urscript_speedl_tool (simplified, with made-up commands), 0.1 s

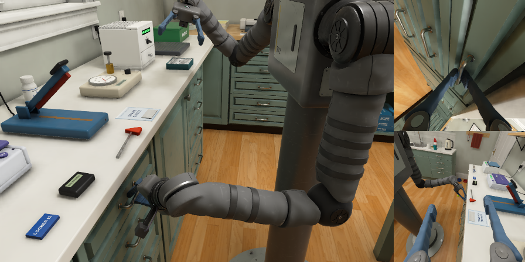R -55 173 1012, -9 40 -91, -97 -26 -2, 124. L -180 539 633, -58 53 62, -60 -79 11, 7. Camera 588, -1 47 88, 100 2 0

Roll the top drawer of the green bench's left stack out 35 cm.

right: speedl(in_tool([-0.026, 0.052, 0.120, 0.04, -0.30, 0.13]), a=5)
right: rq_move(41)
left: speedl(in_tool([-0.035, -0.047, -0.049, 0.00, 0.00, 0.00]), a=5)
left: rq_move(255)
